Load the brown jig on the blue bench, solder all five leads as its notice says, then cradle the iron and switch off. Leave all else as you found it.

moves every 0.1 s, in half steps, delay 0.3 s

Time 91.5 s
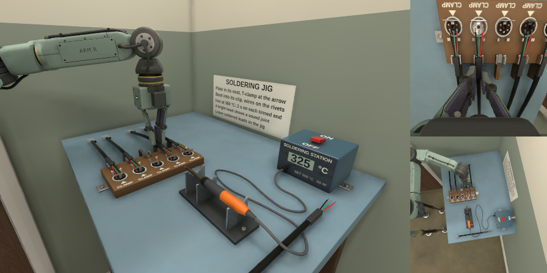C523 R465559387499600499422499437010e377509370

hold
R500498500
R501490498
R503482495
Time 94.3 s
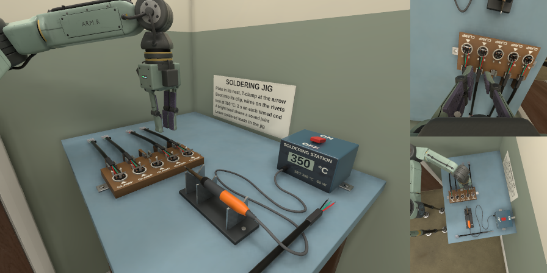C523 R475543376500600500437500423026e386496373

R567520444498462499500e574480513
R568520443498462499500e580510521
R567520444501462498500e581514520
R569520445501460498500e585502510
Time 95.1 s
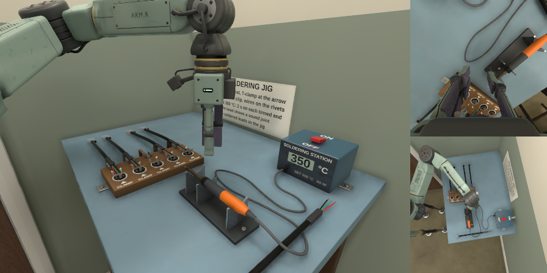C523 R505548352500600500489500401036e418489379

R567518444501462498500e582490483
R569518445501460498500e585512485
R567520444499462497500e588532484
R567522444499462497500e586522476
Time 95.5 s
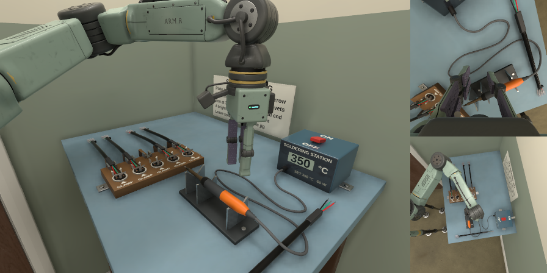C523 R520552340500600500518500402036e438490379

R565520445501462498500e578506469
R559516451501466498500e568500468
R544512463498476499500e550500474
R525506480498486499500e527502486
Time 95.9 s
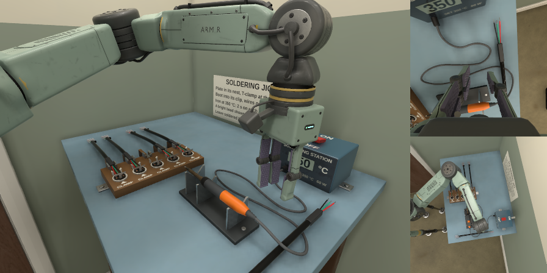C523 R535557328500600500546500411036e457493375

R512502491
R504502498501498498500
hold
hold
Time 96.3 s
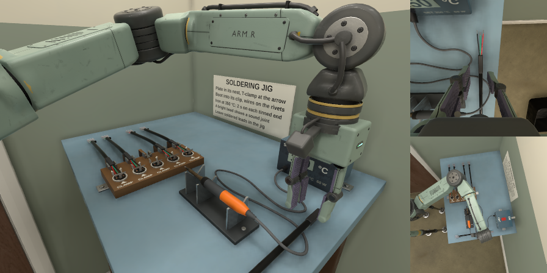C523 R544559320500600500562500421036e469493369

R498512499
R498526499
R498528499
R500522500500500500464
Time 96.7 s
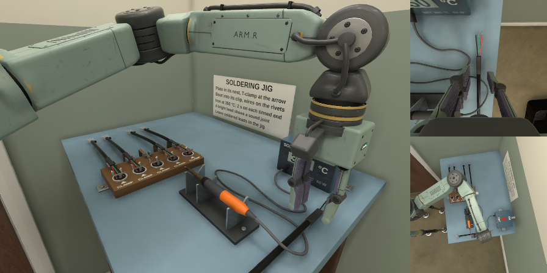C523 R545559319501600501562500422036e469493369

R500512500
R500506500
hold
hold
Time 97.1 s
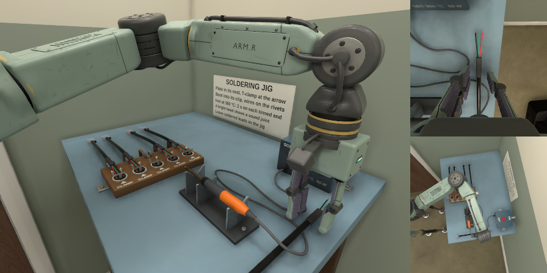C523 R545564319501600501562500422035e469496370

hold
hold
R507496504500502500500
R517490507500506500500
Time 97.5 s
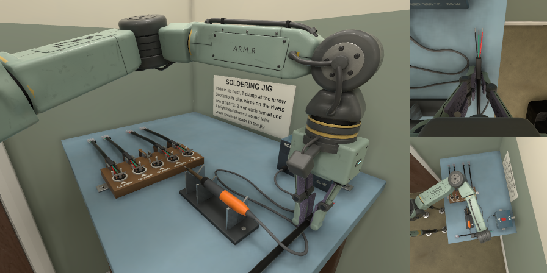C523 R545565319501600501562500422010e470497370

R534482513500510500500
R552476521501514498500e524494482
R572466531501512498500e534492474
R581458540501508498500e541494469
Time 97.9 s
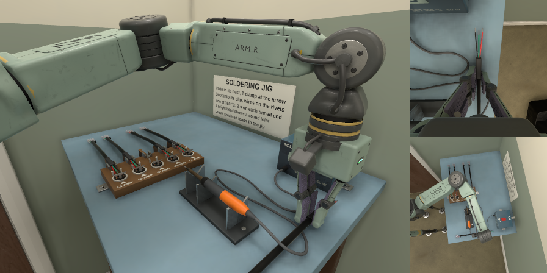C523 R546564320501600501561500421010e470497369

R586450548500506500500e547496463
R582446550e549492457
R572430544e543484454
R553416533e533474455
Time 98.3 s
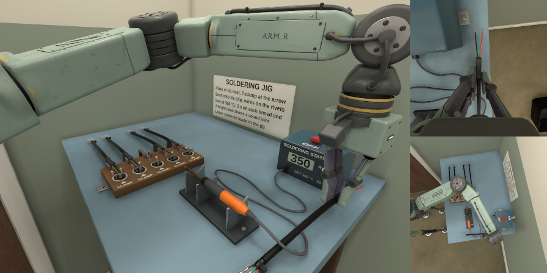C523 R560557326501600501554500416010e478496364

R527402521e519462463
R499398513e500454477
R459412518501508498500
R426436528500518500500
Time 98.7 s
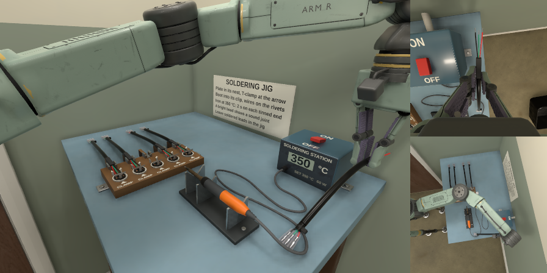C523 R575543336500600500553500415010e487493354

R404464537499528502500
R394486538499534502500e406486566
R393502537499538502500e401494563
R393508537499538502500e401504558
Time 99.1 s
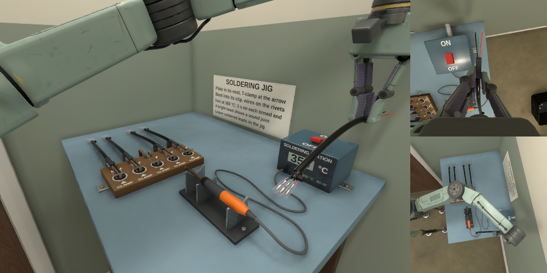C523 R568525340502600501548500412010e481484356

R392514539498538503500e403514552
R394518538500538504500e402520545
R393522537501538503500e401526539
R395524536499536502500e399530534
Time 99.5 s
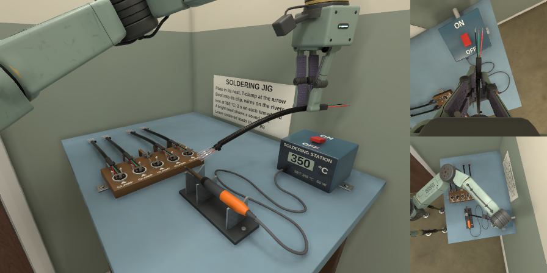C523 R546523348503600501523500403010e459483370

R392526539498538503500e398536528
R394526538498538503500e398532519
R395526536501538503500e390512505
R395526536501536503500e388512497
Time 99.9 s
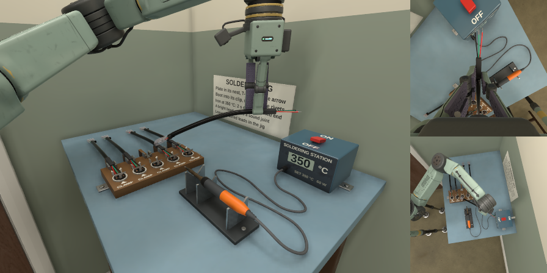C523 R526527355502600501499501400010e437488378

R395528536499536502500e387510487
R397530537499538502500e387510480
R395528536499538502500e390518475
R395528536499536502500e391512464
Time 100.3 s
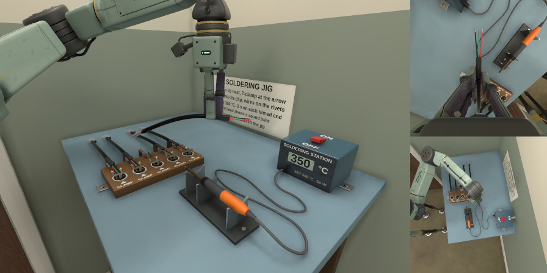C523 R501532364501600500468501405010e414492380

R397530537501536503500e398520461
R398530536502538501500e403516452
R404534534500536500500e408512447
R412542532501532503500e421528454
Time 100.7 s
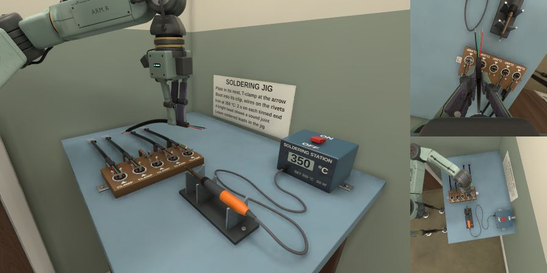C523 R481538370501600499446500416010e390496374

R448554518501520503500e456538477
R483562506e482534494
R500548500e496522502
R502530501e501512503
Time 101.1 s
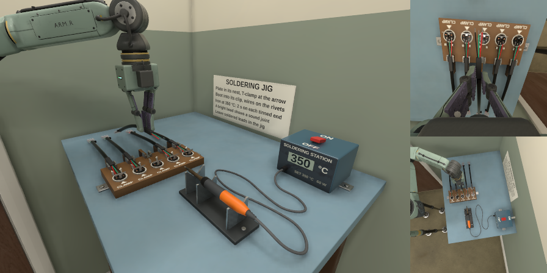C523 R458546379501600500424500435010e370501364

R500514500
hold
hold
hold
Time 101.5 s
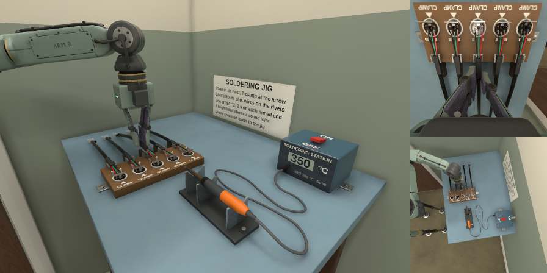C523 R456557380500600500422500437010e367506363

R501510503
R502518504
R502516504
R499508502500500500510
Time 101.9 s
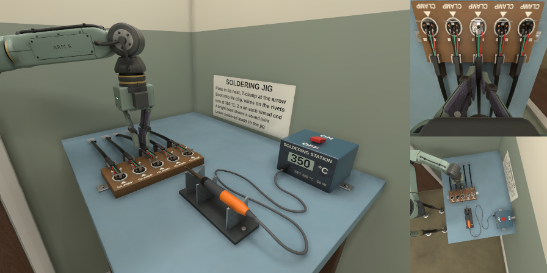C523 R456557379500600500422500437010e367506363

R500504500501500498507
hold
R500500500
R500496500
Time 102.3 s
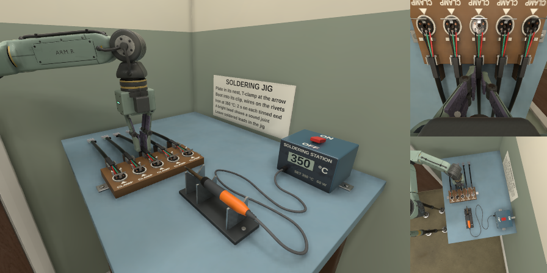C523 R456560380500600499422499437010e368508364

R501490498
R503482495
R507480492
R508486491500500500483
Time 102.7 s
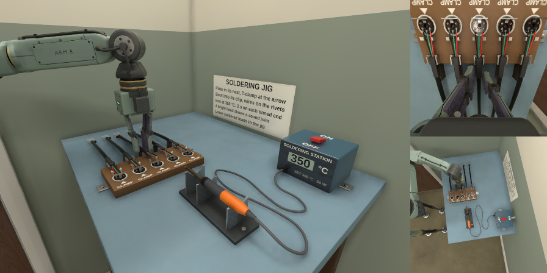C523 R456560380500600500422500437017e367508364

R514492485
R517498480
R513506482e510494506
R508514491e505498503
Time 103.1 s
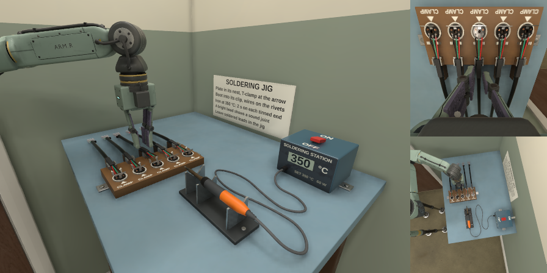C523 R457557379500600500422500437017e368507364

R502516497
R501518498
R500518500
R500524500
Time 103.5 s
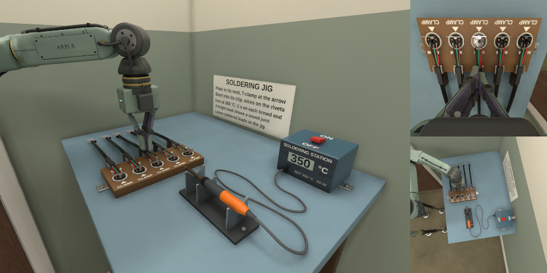C523 R460558375500600500422500437000e370506365

hold
hold
R501512498
R501498498499500502537
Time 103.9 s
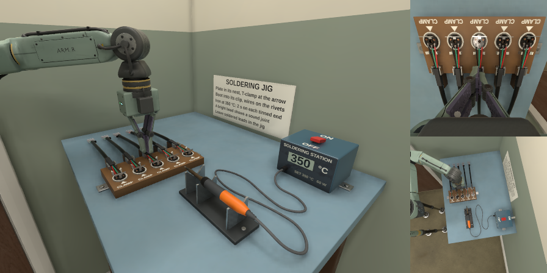C523 R460559375501600500422501437000e370507366

R500470500
R503442495e510464499
R526438471506502510500e544436516
R553454445511506520500e590420536
R571472430514508527500e630416543
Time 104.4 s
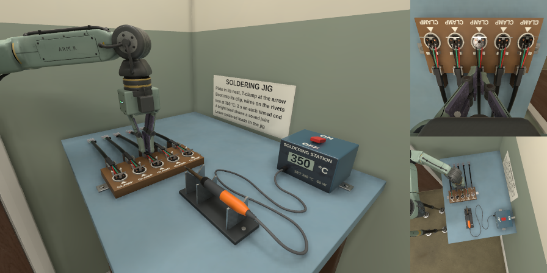C523 R460557375500600500422500437010e371506366

R575480423516506528500e653416536
R576486422516504528500e665422522
R577488420516504528500e675438510
R575490423517504526500e677476506
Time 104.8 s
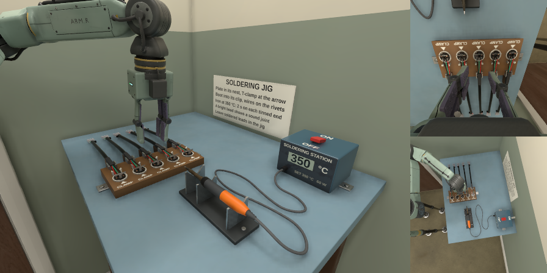C523 R469547365488599507420494440043e387490372

R575492423518504524500e679490491
R579494421518504524500e677484467
R576496422518502524500e666484446
R565498432516502521500e637494443
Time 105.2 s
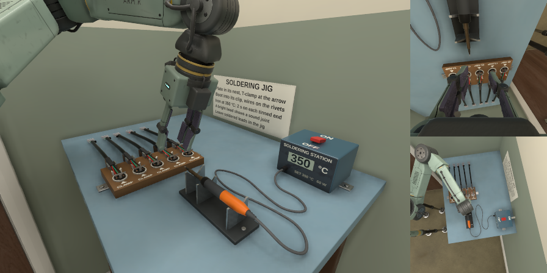C523 R486544349468592520421485441043e424478375

R554502443513502517500e612504447
R536508463510502511500e571510465
R519512479e539510481
R508508491502500501500
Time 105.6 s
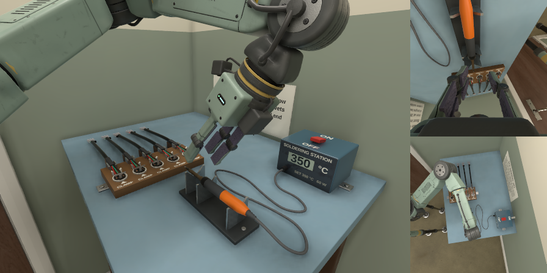C523 R501543332452581533423479439043e460476366

hold
hold
hold
R502520501
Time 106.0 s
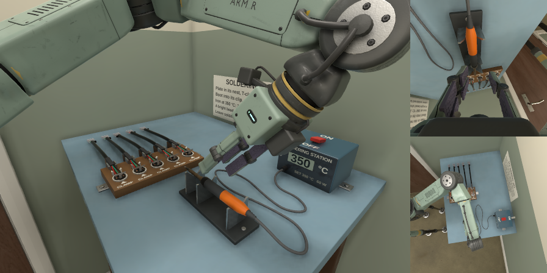C523 R507544327448577537424478439043e470477360

R502542501
R500556500
R499556502e513526505
R500542500500502500500e511516502
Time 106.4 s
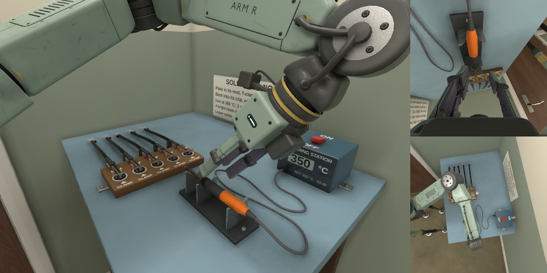C523 R507547327448577537424478439043e471478360

R498530499
R500516500
R500508500
hold
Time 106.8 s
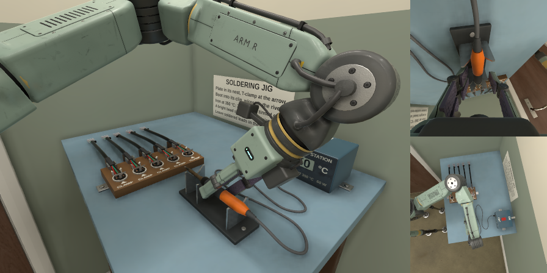C523 R507557327447577537424477439043e474484362

hold
R500500500500500500460
R500500500500500500460
R500500500500500500460
R500500500500500500461
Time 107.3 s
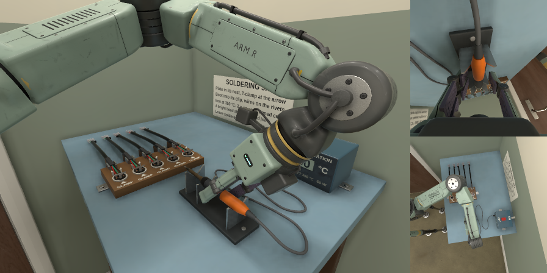C523 R507559327448577537424477439043e474485362

hold
hold
hold
hold
